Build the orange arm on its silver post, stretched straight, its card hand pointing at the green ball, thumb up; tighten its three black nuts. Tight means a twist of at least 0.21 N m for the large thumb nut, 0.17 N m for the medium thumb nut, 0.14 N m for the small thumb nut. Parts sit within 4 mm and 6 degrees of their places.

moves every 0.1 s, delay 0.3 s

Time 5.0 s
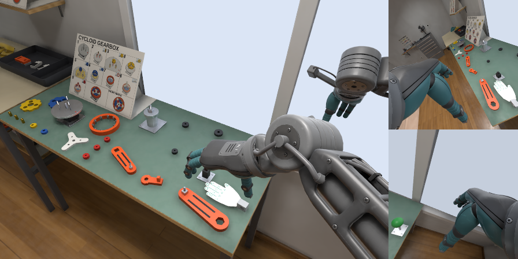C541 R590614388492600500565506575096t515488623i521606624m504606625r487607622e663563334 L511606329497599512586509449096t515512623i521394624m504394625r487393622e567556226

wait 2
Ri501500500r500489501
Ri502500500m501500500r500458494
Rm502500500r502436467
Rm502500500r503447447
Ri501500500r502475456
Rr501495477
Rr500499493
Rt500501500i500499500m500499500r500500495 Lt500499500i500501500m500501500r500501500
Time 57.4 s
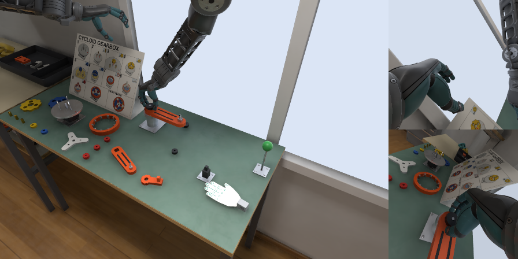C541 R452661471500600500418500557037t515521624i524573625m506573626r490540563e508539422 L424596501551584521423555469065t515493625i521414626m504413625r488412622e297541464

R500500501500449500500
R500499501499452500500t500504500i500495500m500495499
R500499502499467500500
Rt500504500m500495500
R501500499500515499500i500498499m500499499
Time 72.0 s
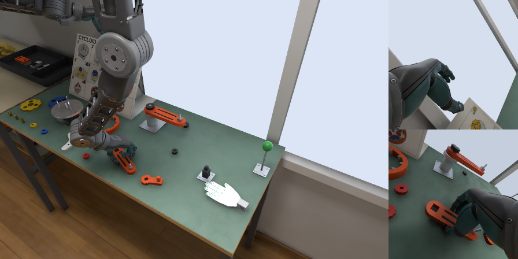C541 R430685418500600500579500561036t515521624i523573625m506572625r490540566e460563386 L424596501551584521423555469065t515493625i521414626m504413625r488412622e297541465

hold
Rr500500497
Rt502530490r500501497
hold
hold
R501494500r500501498
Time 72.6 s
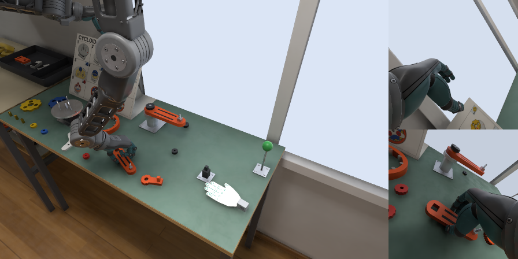C541 R430685418500600500579500561033t515523624i523572625m506571625r490540560e460563386 L424596501551584521423555469065t515493625i521414626m504413625r488412622e297541465

R502486501500499500500e518498497
R506477502e529496494
R509470504500498500500e536494491
R518464506500497500500e545491489
R527461511500496500500e550486490
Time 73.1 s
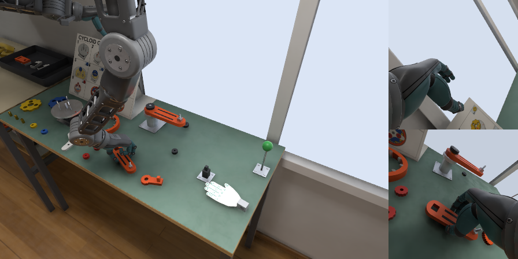C541 R430683418500600500579500562033t515523624i523572625m506571625r490542557e463563386 L424596501551584521423555469065t515493625i521414626m504413625r488412622e297541465

R535463514500495500500e551483493
R539467515500494500500
R543472517500493500500
R545475518500493500500
R546479519501493500500e538474499
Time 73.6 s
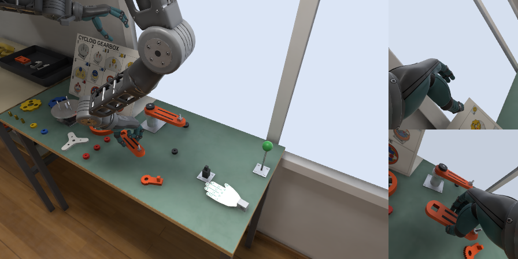C541 R441664423500600500575500566033t515523624i523572625m506571625r490542556e487557381 L424596501551584521423555469065t515493625i521414626m504413625r488412622e297541464

R546482518501493500500e535473500
R548486519500493500500e532473500
R549489519500493500500e528474499
R549493520500492500500e524476500
R548497519500492500500e520479501
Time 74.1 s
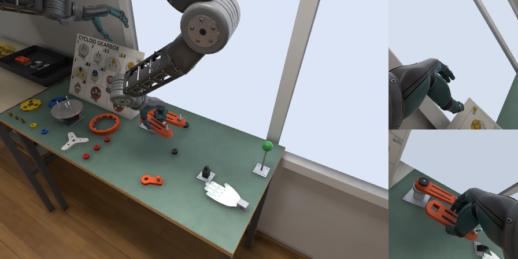C541 R464652432500600500566500575033t515523624i523572625m506571625r490542556e508544380 L424596501551584521423555469065t515493625i521414626m504413625r488412622e297541464

R542502516500494500500e514485503
R534506513501495500500
R521510508
R512511505500498500500
R504508502
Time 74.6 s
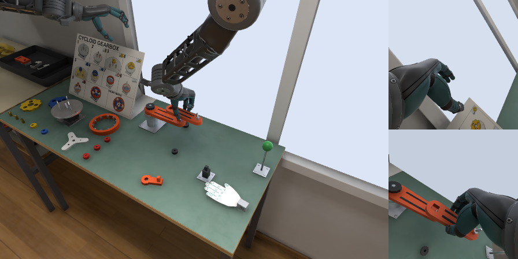C541 R489649442500600500555500583033t515523624i523572625m506571625r490542556e520533380 L424596501551584521423555469065t515493625i521414626m504413625r488412622e297541464

hold
hold
hold
R499501499501500500500
R499502499
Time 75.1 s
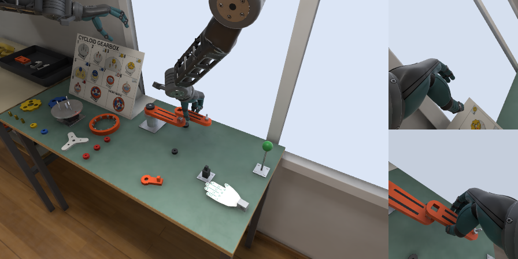C541 R495653444500600500552500585033t515523624i523572625m506571625r490542556e520533382 L424596501551584521423555469065t515493625i521414626m504413625r488412622e297541465

R499506499
R500510500
R500512500
R499510500
R500508500
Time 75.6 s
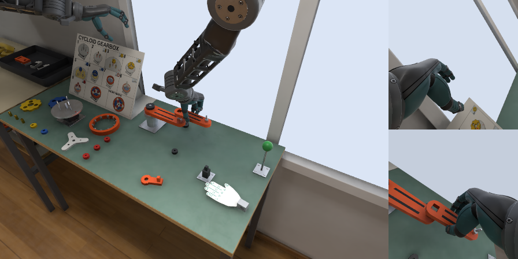C541 R495655444500600501552499585033t515523624i523572625m506571625r490542556e519534382 L424596501551584521423555469065t515493625i521414626m504413625r488412622e297541465

R500506500t501529491i499484496r500501499
R500505501
R500504500
hold
hold
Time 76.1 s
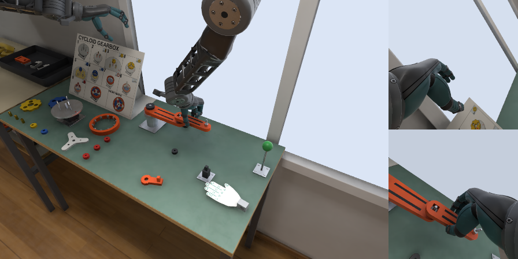C541 R495659444499600501552499585033t514523624i523572625m506571625r490543556e517537383 L424596501551584521423555469065t515493625i521414626m504413625r488412622e297541465

hold
R499502499500502500500t503530490
R499504498499504499500
R499504499499504499500
R499503500
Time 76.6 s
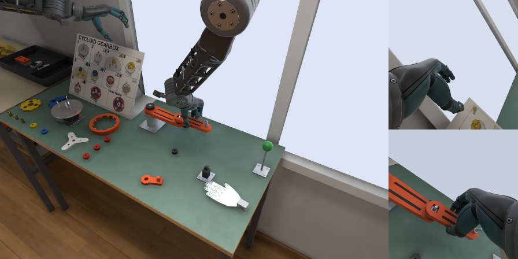C541 R495660444499600501553499585033t514523624i524571625m506571625r490543556e516538383 L424596501551584521423555469065t515493625i521414626m504413625r488412622e297541465

R500503500
R500503501
R502501503500499500500e501499505
R502499503500498500500
R502499503500498500500
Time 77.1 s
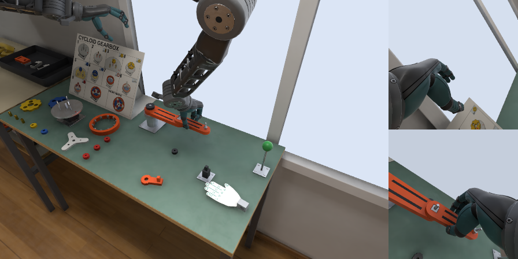C541 R494662444500600500556499583033t514523624i524571625m506571625r490543556e514540384 L424596501551584521423555469065t515493625i521414626m504413625r488412622e297541465

hold
hold
Rt505530490
Rt503523493i499488497m500488496
Rt501508498i500496499m500496499
Rt499499500i500501500m500501500
